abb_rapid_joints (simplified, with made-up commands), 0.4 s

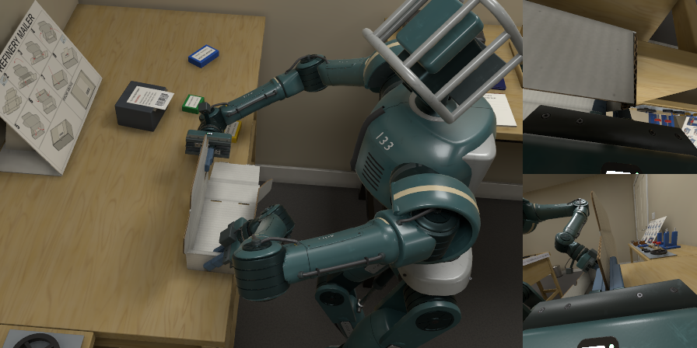R joints 49 41 -68 71 -8 68 -116, 492 -92 1001, -2 98 19, 100 1 6, 3. L joints 94 26 -129 121 -153 74 -62, 455 111 895, 69 3 -72, 0 100 5, 11. Torso joints 434. Base. Camera 319 939 2050, 2 -70 -72, -100 -7 3
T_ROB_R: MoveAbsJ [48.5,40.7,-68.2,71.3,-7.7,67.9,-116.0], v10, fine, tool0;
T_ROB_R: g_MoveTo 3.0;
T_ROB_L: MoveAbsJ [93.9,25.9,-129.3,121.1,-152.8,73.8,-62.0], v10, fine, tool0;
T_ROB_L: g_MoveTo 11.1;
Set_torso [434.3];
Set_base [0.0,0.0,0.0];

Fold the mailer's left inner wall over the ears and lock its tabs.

T_ROB_R: MoveAbsJ [48.8,39.6,-69.2,69.2,-8.2,69.6,-114.8], v30, fine, tool0;
T_ROB_R: g_MoveTo 0.7;
T_ROB_L: MoveAbsJ [90.4,23.0,-130.0,116.4,-153.8,75.2,-60.3], v50, fine, tool0;
T_ROB_L: g_MoveTo 5.8;
Set_torso [432.7];
Set_base [0.0,-0.1,0.0];
